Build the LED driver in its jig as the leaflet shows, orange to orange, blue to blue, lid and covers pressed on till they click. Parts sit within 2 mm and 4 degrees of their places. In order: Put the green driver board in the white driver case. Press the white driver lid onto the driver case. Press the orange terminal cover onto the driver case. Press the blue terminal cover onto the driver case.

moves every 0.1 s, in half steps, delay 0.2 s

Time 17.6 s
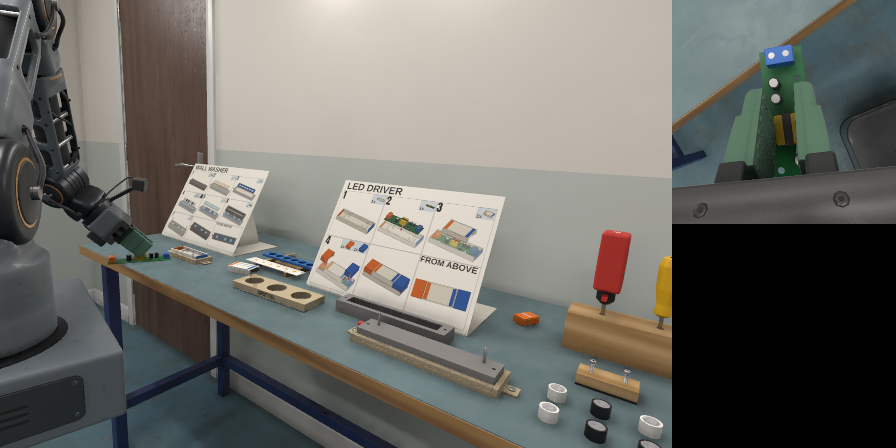C511 R408558456567570526537500407016e390454395

B500500416
B500500414
R500498500 B500500413
B500500411
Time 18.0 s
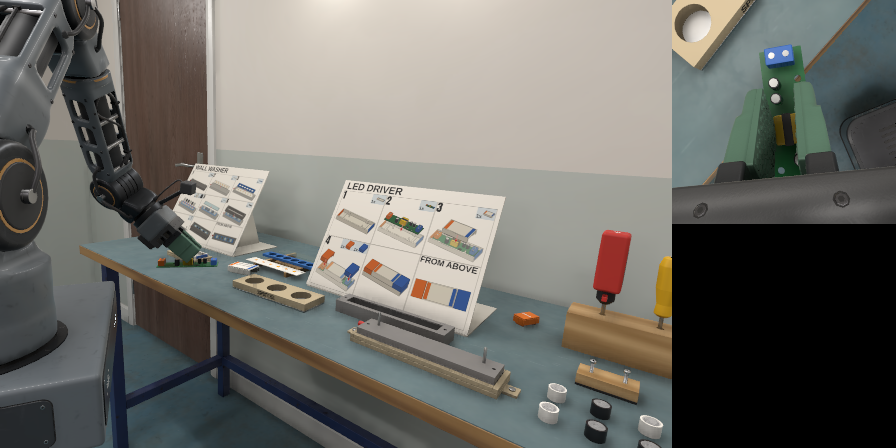C511 R436558449571570509513500401016e404454394

B500500411
R500500500 B500500411
B500500411
B500500411
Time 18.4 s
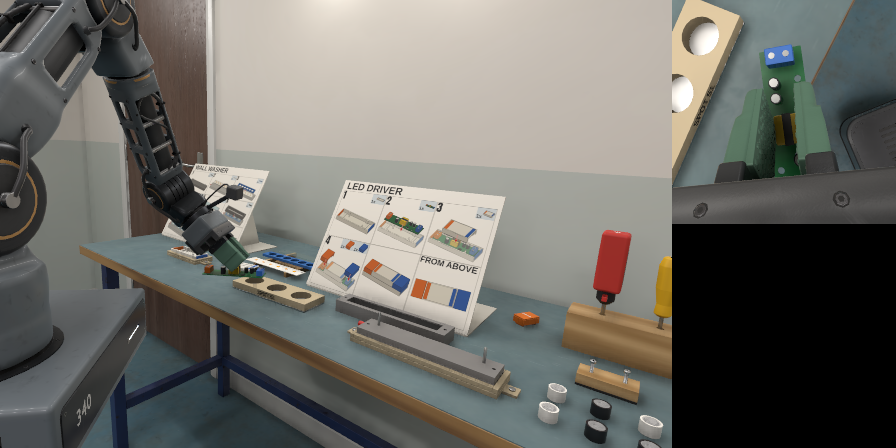C511 R463558434571570491487500401016e417454390

B500500412
B500500414
B500500415
B500500417
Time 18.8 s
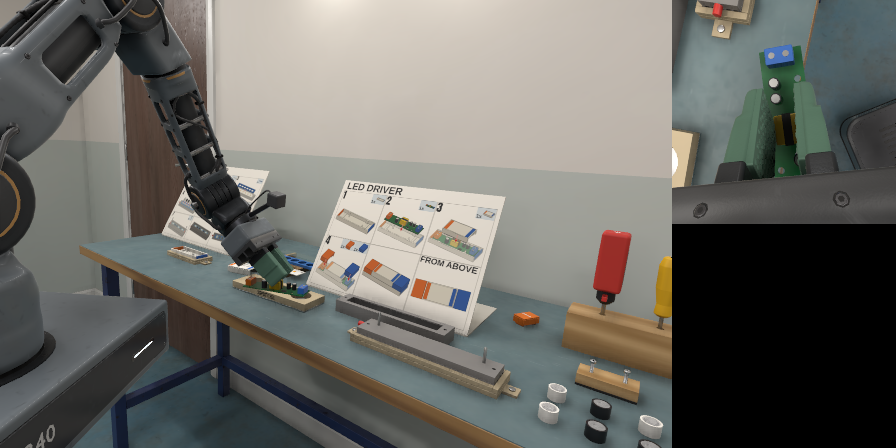C511 R485558413566570473462500407016e430454382

B500500419
B500500422
B500500425
B500500428
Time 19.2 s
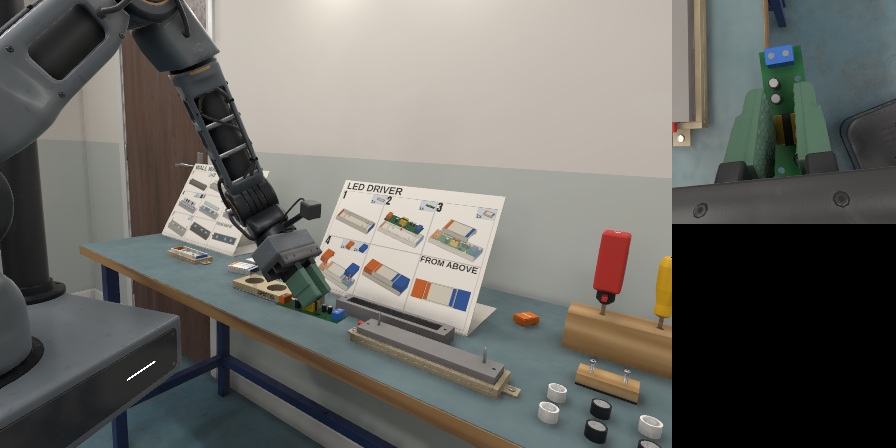C511 R500558390558570458441500419016e439454372

B500500431
B500500436
B500500440
R499500502 B500500444
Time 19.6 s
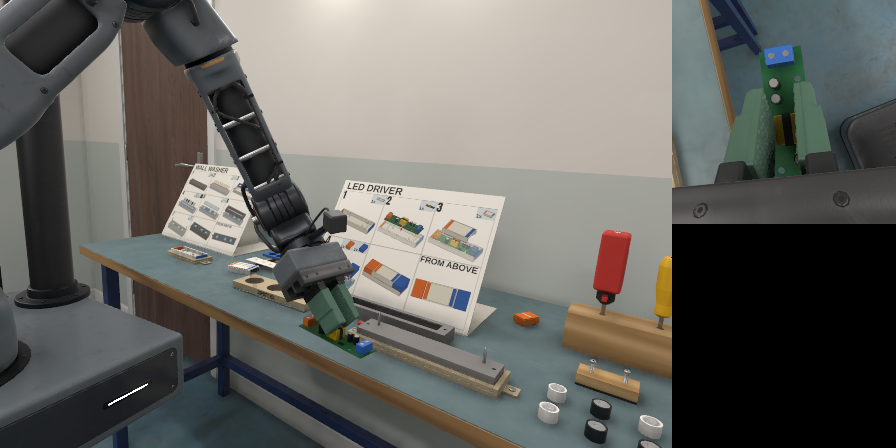C511 R507558369549570448427500431016e443454365

B500500448
B500500454
B500500458
B500500463
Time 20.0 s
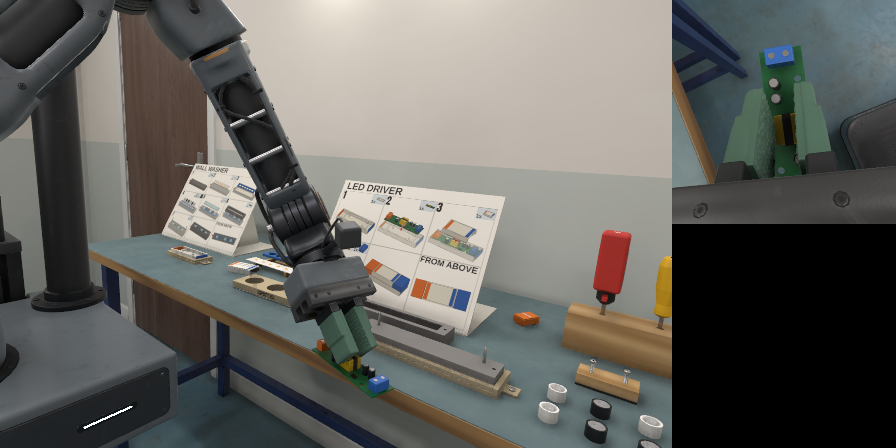C511 R511558349539570440416500445016e448454354

B500500468
B500500474
R499498502 B500500479
B500500485
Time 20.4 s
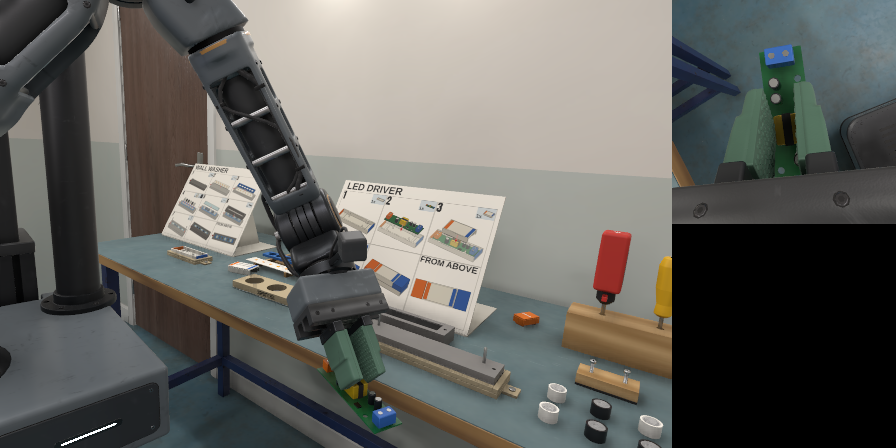C511 R511558338533570437411500453016e449454349

B500500491
B500500496
B497500499
R500500500 B492500500
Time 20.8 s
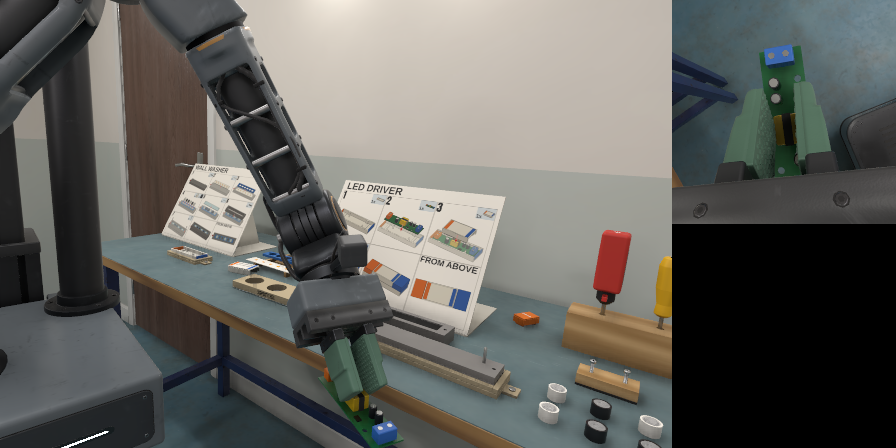C511 R511558334531570436410500456016e449454347

B485500501
B479500501
B473500501
B467500501
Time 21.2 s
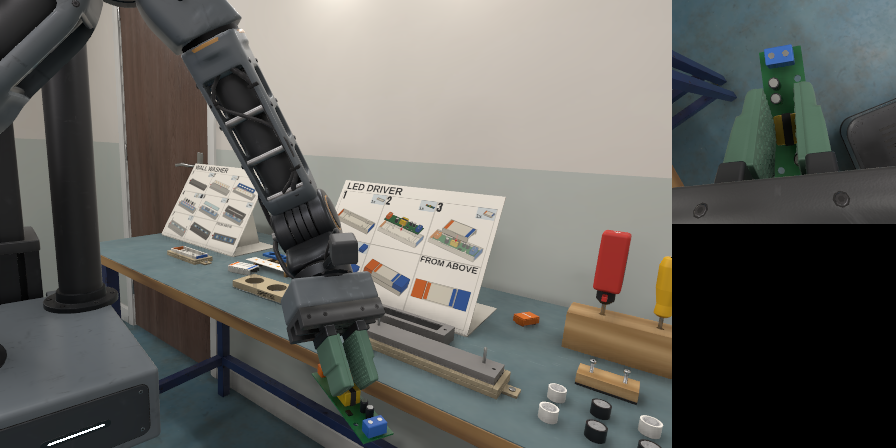C511 R507558338531570436410500456016e445454352

B461500500
B455500500
B450500500
B446500501
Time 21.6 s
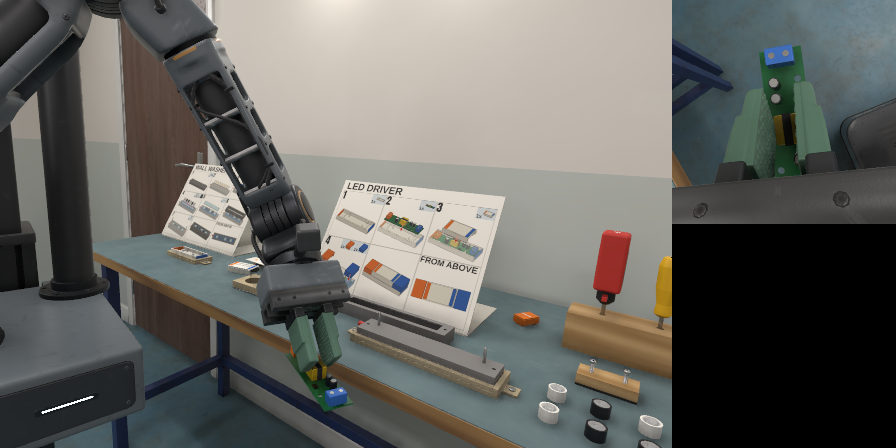C511 R497558350531570436410500456016e435454364

B442500501
B438500500
B434500500
B431500500
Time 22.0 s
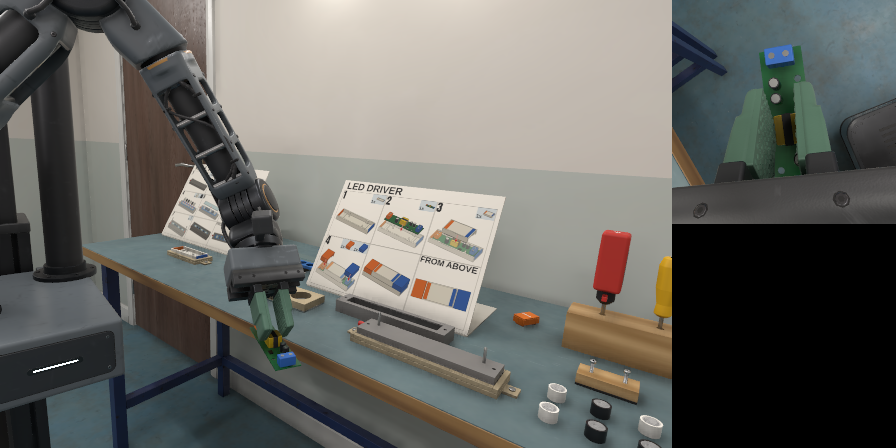C511 R481558369531570436410500456016e419454382

B429500501
B427500501
B425500501
B425500500
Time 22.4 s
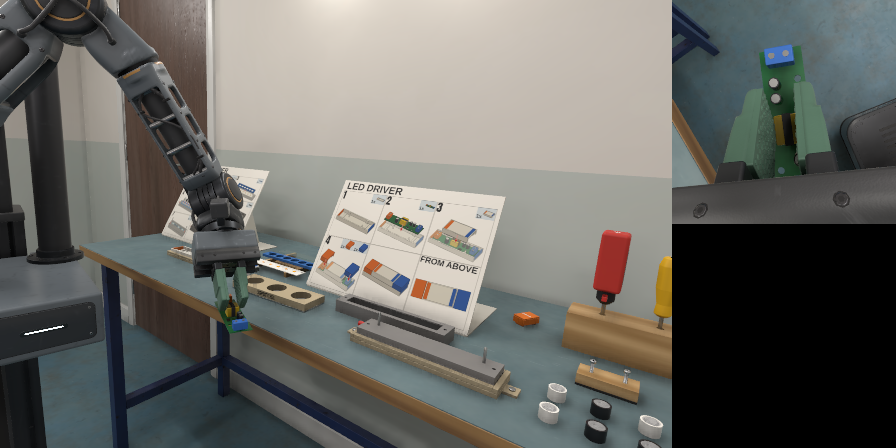C511 R461558392532570436410500456016e399454405

B425500500
B425500501
B426500501
B428500501
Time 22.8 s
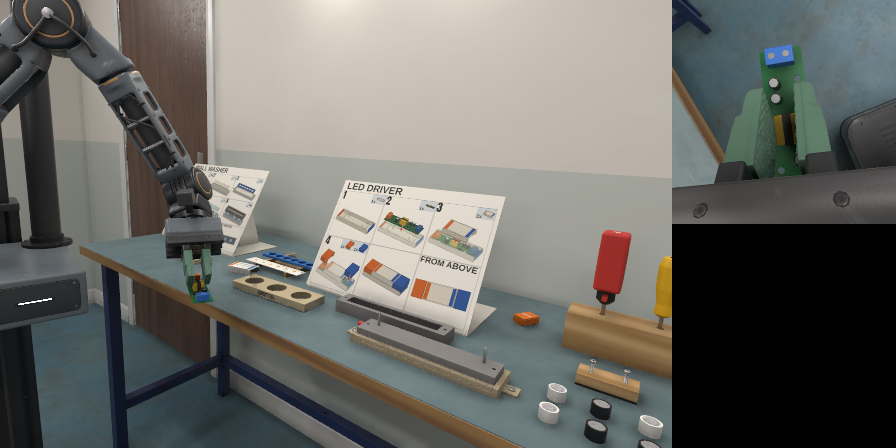C511 R440558416532570436410500456016e378454429

B430500500
B433500500
B436500500
B440500501
